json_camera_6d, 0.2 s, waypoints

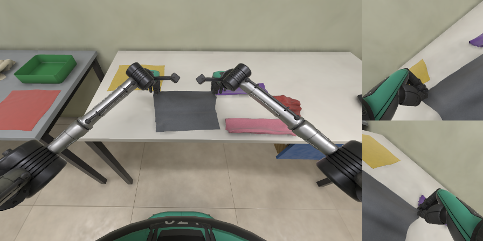R 148 -127 662, 0 47 88, -1 -88 47, 0, tips 17 47 124, 23 54 127, 6 47 126, -12 46 122, -28 49 109. L -106 -131 661, 0 46 89, 1 89 -46, 0, tips 15 -41 125, 22 -50 126, 5 -48 126, -12 -47 122, -27 -49 109. Base. Head 0 49. Camera 1359, 0 -61 -79
{"right": {"position": [0.148, -0.127, 0.662], "rotation": [-1.000, 0.010, -0.002, -0.010, -0.884, 0.468], "gripper": 0.000, "thumb": [0.017, 0.047, 0.124], "index": [0.023, 0.054, 0.127], "middle": [0.006, 0.047, 0.126], "ring": [-0.012, 0.046, 0.122], "little": [-0.028, 0.049, 0.109]}, "left": {"position": [-0.106, -0.131, 0.661], "rotation": [1.000, -0.007, 0.007, 0.010, 0.887, -0.462], "gripper": 0.000, "thumb": [0.015, -0.041, 0.125], "index": [0.022, -0.050, 0.126], "middle": [0.005, -0.048, 0.126], "ring": [-0.012, -0.047, 0.122], "little": [-0.027, -0.049, 0.109]}, "base": [0.000, 0.000, 0.000], "head": [0.001, 0.850]}

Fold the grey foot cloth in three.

{"right": {"position": [0.148, -0.130, 0.652], "rotation": [-1.000, 0.011, -0.002, -0.010, -0.883, 0.470], "gripper": 0.000, "thumb": [0.021, 0.083, 0.102], "index": [0.018, 0.026, 0.113], "middle": [0.005, 0.036, 0.119], "ring": [-0.012, 0.046, 0.122], "little": [-0.028, 0.049, 0.109]}, "left": {"position": [-0.106, -0.134, 0.651], "rotation": [1.000, -0.007, 0.007, 0.009, 0.886, -0.464], "gripper": 0.000, "thumb": [0.020, -0.080, 0.102], "index": [0.018, -0.026, 0.113], "middle": [0.005, -0.036, 0.119], "ring": [-0.012, -0.048, 0.122], "little": [-0.027, -0.049, 0.109]}, "base": [0.000, 0.000, 0.000], "head": [0.001, 0.850]}
